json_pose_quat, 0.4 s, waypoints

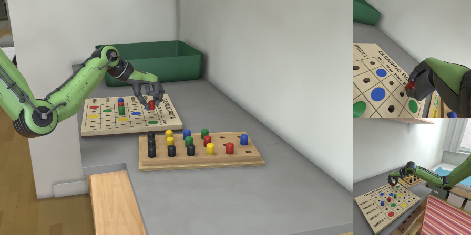R 581 -338 877, 20 -10 -97, 88 -43 23, 15, tips 15 32 124, 23 63 125, 6 62 125, -10 42 56. Base. Camera -363 -1194 1299, 73 58 -35, 62 -79 -1
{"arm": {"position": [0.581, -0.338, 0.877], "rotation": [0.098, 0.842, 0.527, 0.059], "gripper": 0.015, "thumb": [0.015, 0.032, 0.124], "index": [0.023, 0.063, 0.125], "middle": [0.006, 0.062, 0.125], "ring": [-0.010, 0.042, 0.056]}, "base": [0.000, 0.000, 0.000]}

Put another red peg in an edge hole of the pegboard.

{"arm": {"position": [0.581, -0.337, 0.871], "rotation": [0.095, 0.842, 0.528, 0.059], "gripper": 0.000, "thumb": [0.016, 0.042, 0.121], "index": [0.023, 0.059, 0.123], "middle": [0.006, 0.058, 0.123]}}
